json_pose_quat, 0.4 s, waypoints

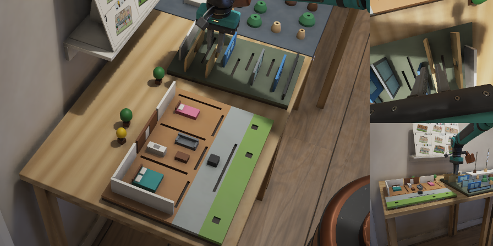R 673 -342 851, 0 0 -100, 96 -27 0, 18. Camera 702 811 1830, 2 -66 -75, -99 -9 5
{"arm": {"position": [0.673, -0.342, 0.851], "rotation": [0.000, -0.796, -0.606, 0.002], "gripper": 0.018}}

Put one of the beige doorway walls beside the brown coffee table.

{"arm": {"position": [0.673, -0.340, 0.820], "rotation": [0.001, -0.795, -0.606, 0.002]}}
